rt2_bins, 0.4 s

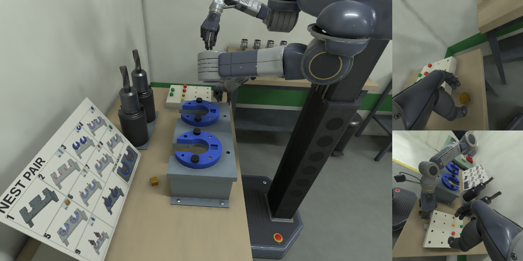R 340 -363 291, 0 0 -100, 34 94 0, 52, tips 14 13 124, 23 80 125, 6 80 125, -10 40 66, -22 40 59. L 261 -243 42, 0 0 -100, -50 86 0, 52, tips 15 -13 124, 24 -80 125, 6 -80 125, -10 -40 66, -22 -39 60. Base. Camera 379 738 656, 1 -77 -64, -100 -5 3

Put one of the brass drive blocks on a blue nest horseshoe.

0 128 128 128 128 128 128 118 128 128 128 128 128 128 128 128 128 128 128 128 128 128 128 129 129 118 128 128 128 147 128 123 128 128 132 128 128 132 128 128 128 128 128 128 128 128 128 128
